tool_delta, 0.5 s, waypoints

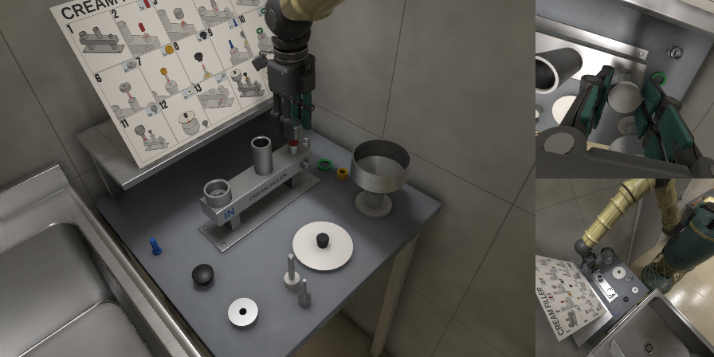R 20 491 683, 0 100 0, 75 0 66, 37. Camera 666, -5 69 72, 100 7 0

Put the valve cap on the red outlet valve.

R500500512500499501490
